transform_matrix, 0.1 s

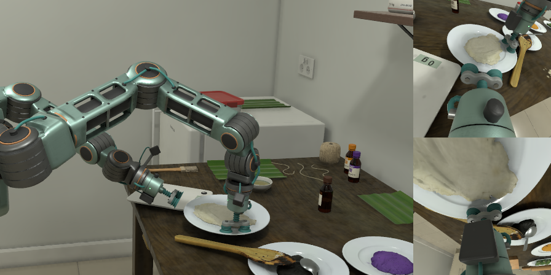R 465 -552 37, 1 4 -100, 64 -77 -2, 0. L 492 -371 67, 32 -85 -43, -94 -35 -1, 40. Camera -709 -1088 641, 85 45 -27, 48 -87 4
right matrix: 0.770 0.638 0.009 0.465 0.638 -0.769 0.036 -0.552 0.030 -0.022 -0.999 0.037; gripper: 0.000
left matrix: 0.145 -0.937 0.317 0.492 -0.404 -0.349 -0.846 -0.371 0.903 -0.005 -0.429 0.067; gripper: 0.040

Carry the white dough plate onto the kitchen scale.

right matrix: 0.704 0.710 0.037 0.468 0.709 -0.705 0.035 -0.546 0.051 0.002 -0.999 0.049
left matrix: 0.145 -0.937 0.318 0.492 -0.403 -0.350 -0.846 -0.372 0.904 -0.005 -0.428 0.067
